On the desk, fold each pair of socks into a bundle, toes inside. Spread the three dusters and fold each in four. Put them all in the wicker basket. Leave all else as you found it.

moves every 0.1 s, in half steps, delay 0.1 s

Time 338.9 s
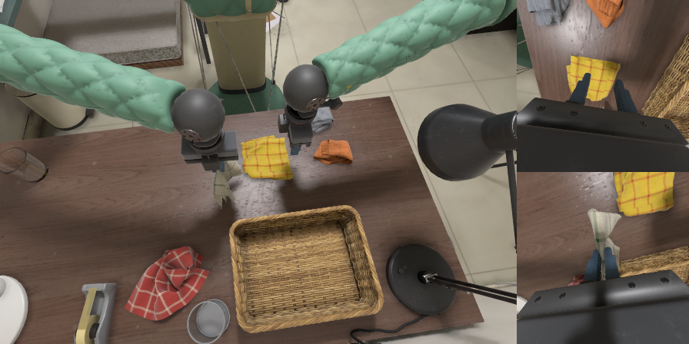C566 R476650319500600500600500509009e359567358 L524659340499600500509500400044e632567394

hold
hold
hold
hold
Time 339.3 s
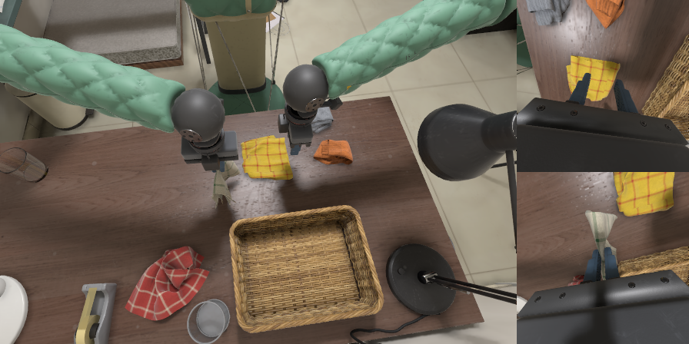C566 R476650319500600500600500509009e359567358 L524659341499600500509500400044e632567394

hold
hold
hold
hold
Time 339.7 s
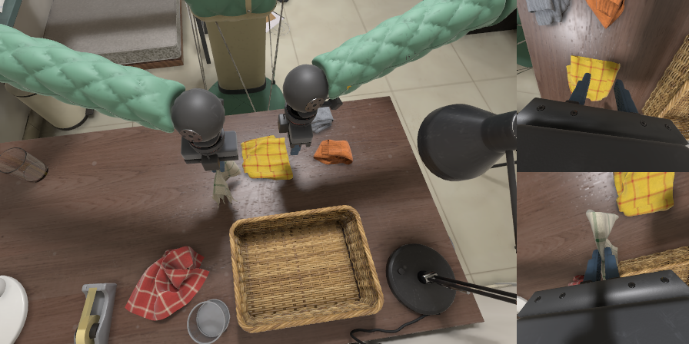C566 R476650319500600500600500509009e359567358 L524659341499600500509500400044e632567394

hold
hold
hold
hold
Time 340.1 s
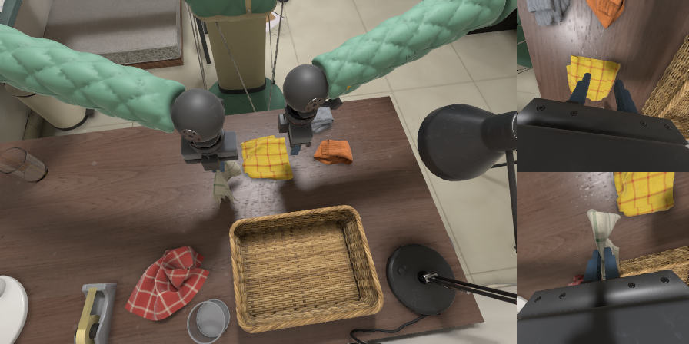C566 R476650319500600500600500509009e359567358 L524659340499600500509500400044e632567394

hold
hold
hold
hold
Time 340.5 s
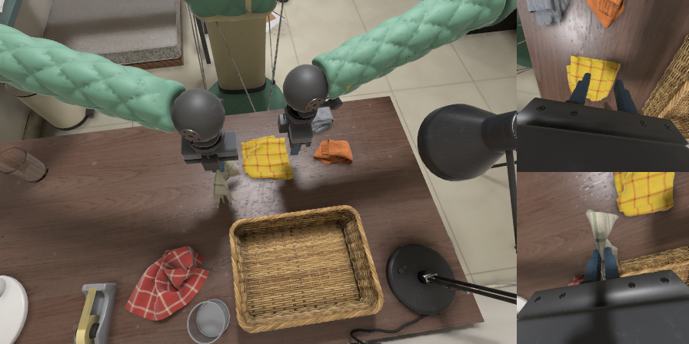C566 R476650319500600500600500509009e359567358 L524659341499600500509500400044e632567394

hold
hold
hold
hold
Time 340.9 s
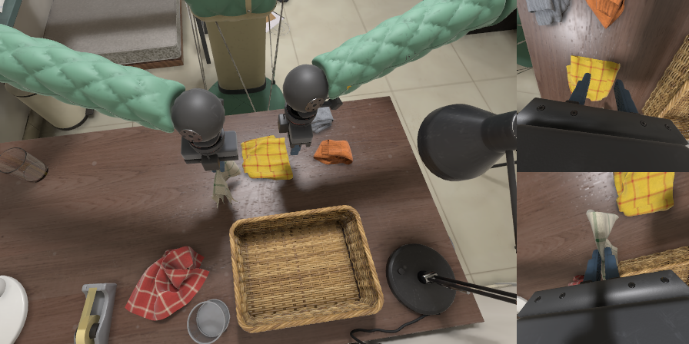C566 R476650319500600500600500509009e359567358 L524659341499600500509500400044e632567394

R515502496500500496500
R527508491501500492500
R527514489499500488500
R517518492500500484500
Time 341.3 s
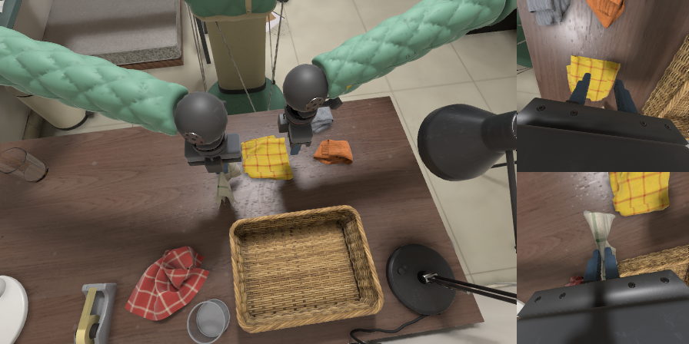C566 R480651318503600501600497509009e360570357 L524659341500600500509500400044e632567394

R496526496500500478500
R476530497501500474500
R462532500503500474500
R460530499503500474500
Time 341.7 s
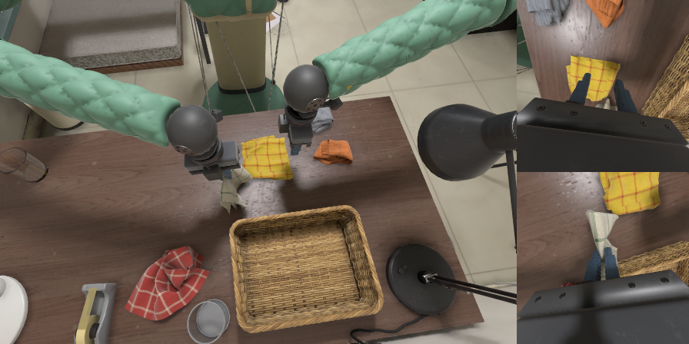C566 R478658316519598501598481509009e350579362 L524659341499600500509500400044e632567394

R462528498501500474500
R464528498501500474500e448550534
R466528500503500474500e452548535
R466530500503500474500e458550533
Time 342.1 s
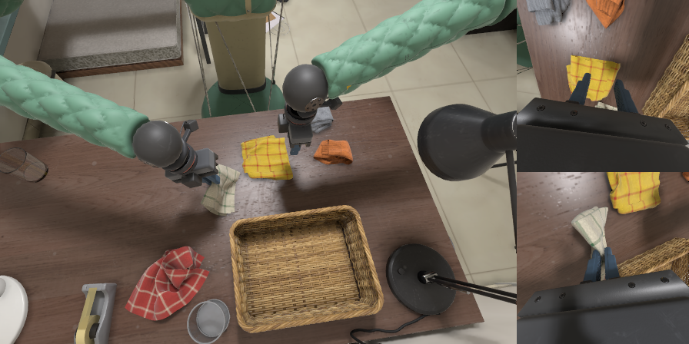C566 R470664316538593503592462508009e337589370 L523659341500600500509500400044e632567394

R466530498503500474500
R466530498501500476500
R468532498501500476500
R470534499503500476500
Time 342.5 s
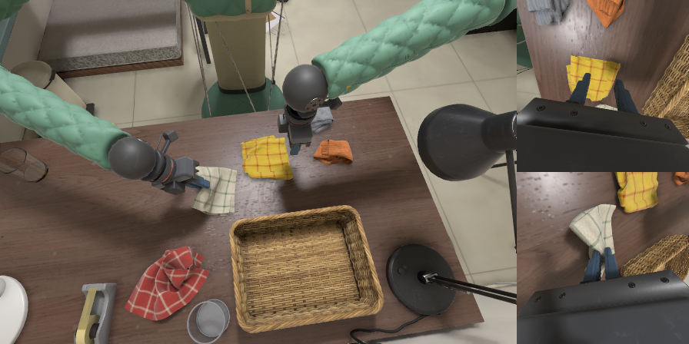C566 R463671315554584505584446508009e327598379 L523659340500600500509500400044e632567394

R474534499502500478500
R474536501500500482500
R478536502500500486500
R480534500501500488500
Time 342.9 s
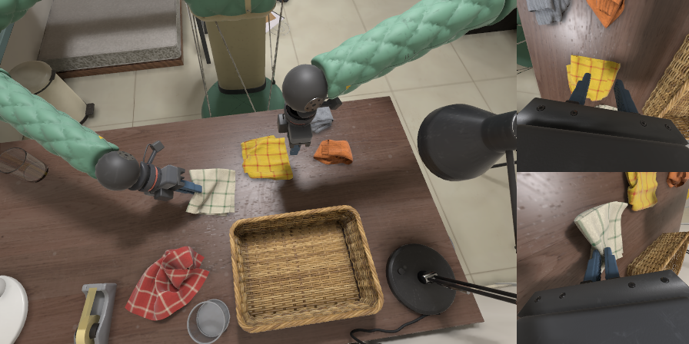C566 R457680315566575506575434507009e322608386 L523659340500600500509500400044e632567394

R488528501501500492500
R492522501501500494500e504520500
R496510500
hold
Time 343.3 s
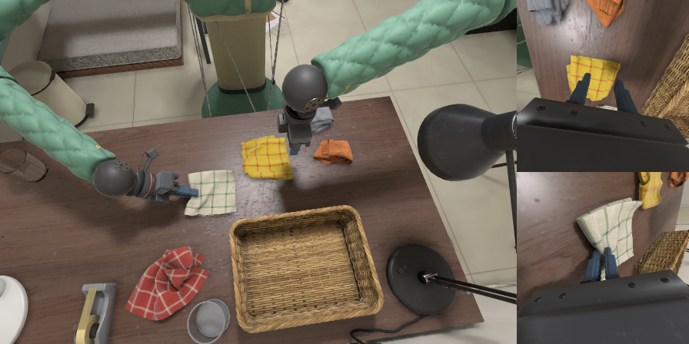C566 R454686314570571506570429506009e321611388 L523659340500600500509500400044e632567394

R502496502500500500500
R502496504
hold
hold
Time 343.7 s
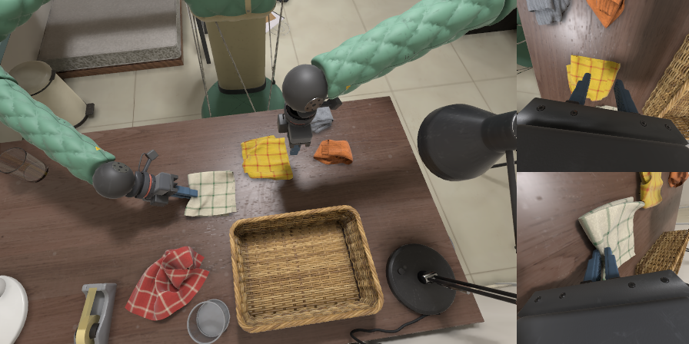C566 R454686314571571506570429506009e320611388 L523659340500600500509500400044e632567394

R506496503500500500506
R510494503500500500510
R512492503500500500505
R514494502500500500505
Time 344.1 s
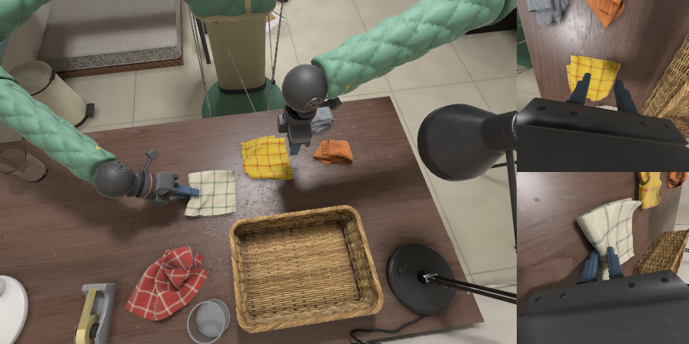C566 R455685314571571506570429506019e321611387 L523659341500600500509500400044e632567394

R512490501
R508488503500500500520
R506488503
R498490502500500502500
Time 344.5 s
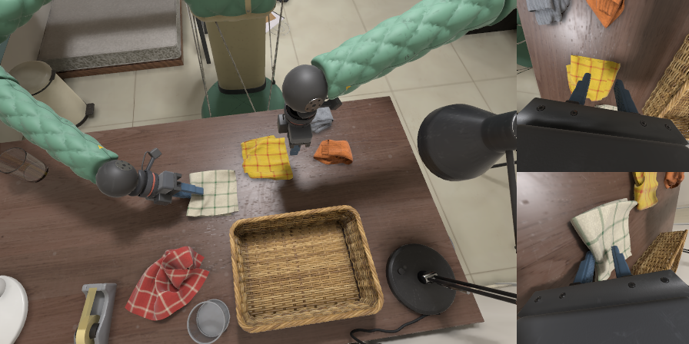C566 R457684315571570507570429506033e322611387 L523659340500600500509500400044e632567394

R484488500499500510500
R468488498498500518500
R466486498497500526500
R472480499497500528500
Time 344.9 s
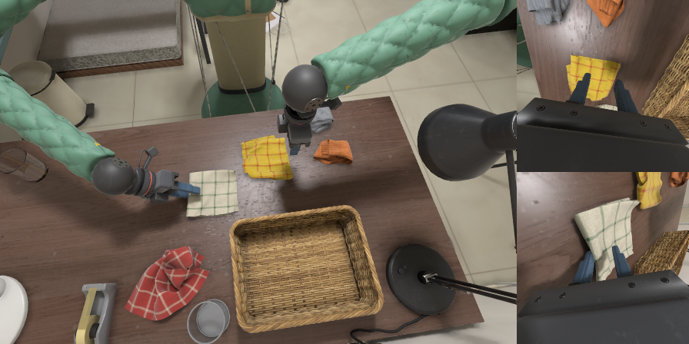C566 R452682314564576506576436507033e321605386 L523659340500600500509500400044e632567394

R482472500497500528500
R488468501497500528500e521458472
R494466501497500524500e523456470
R498470502500500518500e521472476
